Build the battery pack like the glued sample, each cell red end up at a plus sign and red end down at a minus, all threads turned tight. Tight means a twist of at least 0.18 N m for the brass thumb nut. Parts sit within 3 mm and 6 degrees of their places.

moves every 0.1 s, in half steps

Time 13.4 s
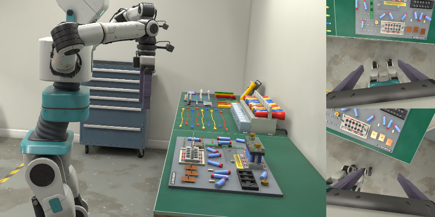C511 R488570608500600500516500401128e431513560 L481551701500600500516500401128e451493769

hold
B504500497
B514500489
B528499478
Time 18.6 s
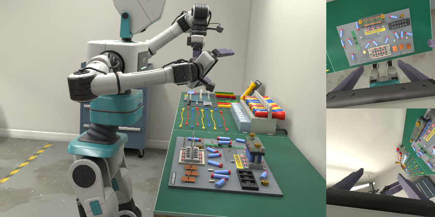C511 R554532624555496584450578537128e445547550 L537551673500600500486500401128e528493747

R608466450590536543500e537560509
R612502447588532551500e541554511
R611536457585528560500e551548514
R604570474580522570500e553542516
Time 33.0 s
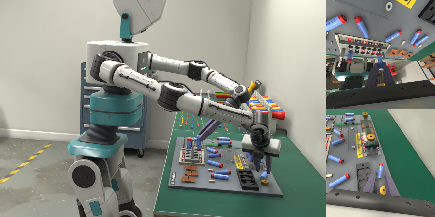C511 R603628619526579556591500458029e512558586 L543613660433567468541497409017e543549740

L489512483500490522500
L496506494501494512500
hold
hold
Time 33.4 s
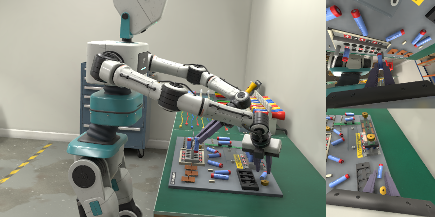C511 R603628619526579556591500458029e513558586 L542614659429562465544500410017e542554738

R500502500 L500504500
R500510502 L502516500
R498518502 L502528500
R498520502 L500532502e495514490
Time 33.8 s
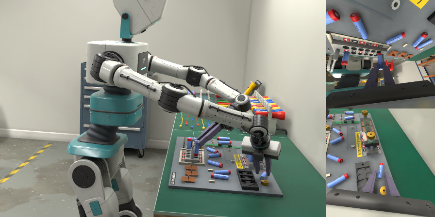C511 R603631619526579556591500458029e513559587 L542618659429562465544500410017e541556736

R498520502 L500532502e495512490
R500520502 L500526500e495510492
R500520500 L500520500e497508492
L502512500
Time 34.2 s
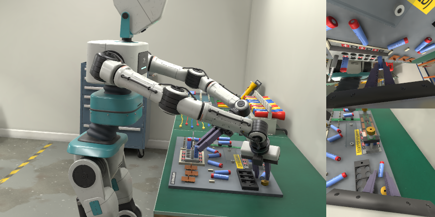C511 R603635619526579556591500458029e513561590 L542623659429562465544500410017e540558734

R500502500 L500504500
hold
R500500500500500500471 L500500500500500500510
L500500500500500500504
hold
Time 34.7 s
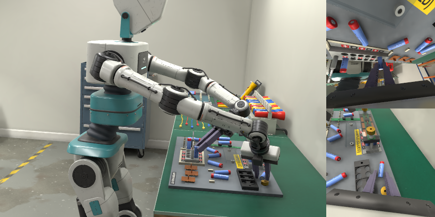C511 R603635619526579556591500458029e513561590 L542624659429562465544500410017e540558734

hold
hold
hold
R500500500500502502500 L500496500
R500496498499508510500 L500476500
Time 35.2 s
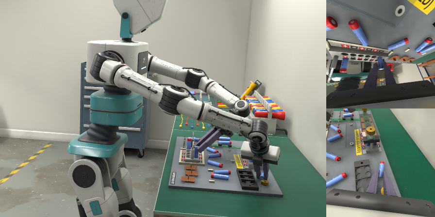C511 R603635619526579556591500458017e513561590 L542624659429562465544500410021e540558734

R498488498497516518500 L500456504500500500503
R494474502498522524500 L502454526500504498500
R490464507498524528500 L504460550500508496500
R485454511498524528500 L508474578501514492500
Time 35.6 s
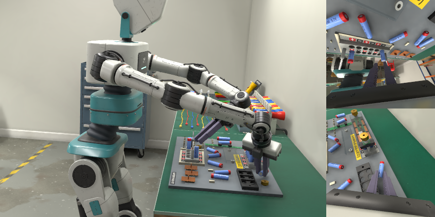C511 R601630620520584551581515444017e515556590 L543614665430563467542499409024e542552742

R475452520498524528500 L510486600501522488500e506466558
R468454525498524528500 L508494608501526486500e503468560
R464458531498524530500 L508500608503526486500e497472560
R462464533498526530500 L510506608503524486500e494476559
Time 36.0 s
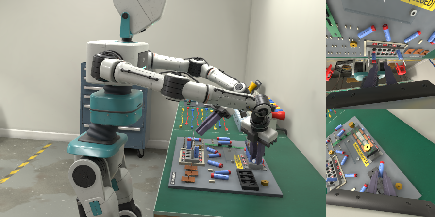C511 R595620625510588546564530429017e514548587 L545612688432571480525497403024e543545756

R459468537498526528500 L512506607503524486500e490476559
R457472539498524528500 L510510608503526486500
R457472539500524528500 L510512606503526486500
R455476542500524530500e502474502 L512518605503524486500
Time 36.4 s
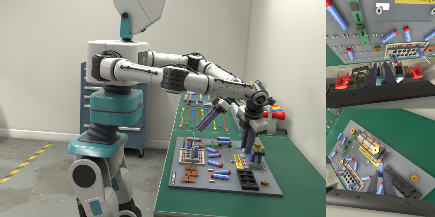C511 R586613634500590544542540418017e514542585 L547615712439579494506496400024e540541770

R455480542498524530500 L512522605503524486500
R455480544498524528500 L512530603503526486500e480490550
R455482544498524528500 L511538595503524486500e479492546
R455484544498524528500 L509548571503518490500
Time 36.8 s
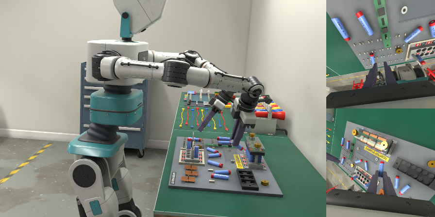C511 R577609642490589544519545413017e515537586 L549620732447585504489498401024e535540782

R453486546498524530500 L506552548504510494500
R455486544498524528500 L504532522502504496500
R453486544498526528500 L500510506
R453488544498526528500
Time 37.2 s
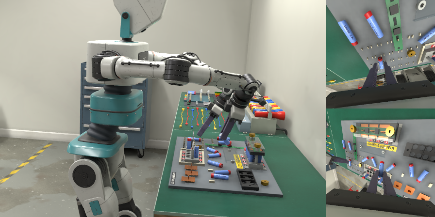C511 R567606652479587545492544411017e515536587 L551628741451587509482500402024e534542784

R453490546500524528500e502496504
R453490546500524528500e502492504 L500500500
R453490546498524528500
R455490546498524528500
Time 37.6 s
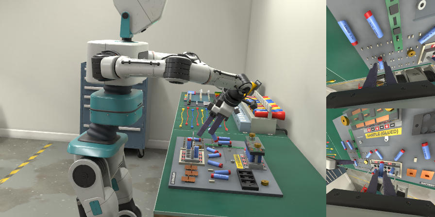C511 R555603663468581549463537415017e516534588 L550628741451587509482500402024e534542784

R456492548498524528500
R456496548498524528500
R456496548500526528500
R455498546500526528500
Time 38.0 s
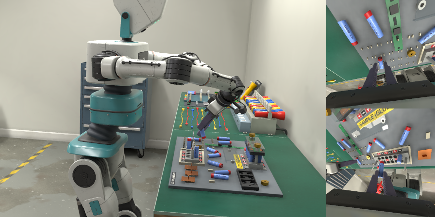C511 R545602674461574555440526424017e516536588 L550628741451587509482500402024e534542784

R455504544498524528500
R463508539498524530500e500526498
R472512532498524528500e498528496
R483512519498522526500e496532494
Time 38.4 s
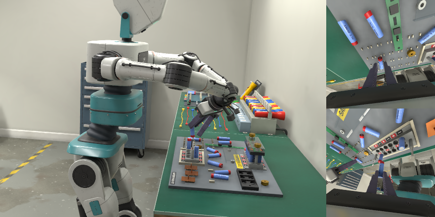C511 R537603682457567561425511435017e516540588 L550628741451587509482500402024e534542784

R493510509500520522500e491534489
R498506502501512514500e496522494
R500502500500504504500
hold
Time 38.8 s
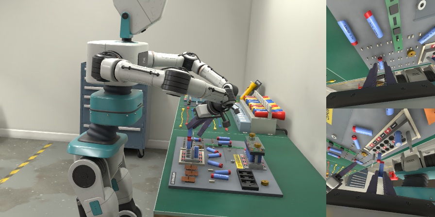C511 R535605684456561566417500444017e515545587 L550628741451587509482500402024e534542784

hold
R500530498 L500504500
R500558498500500498500 L500510500
R500560500 L500512500
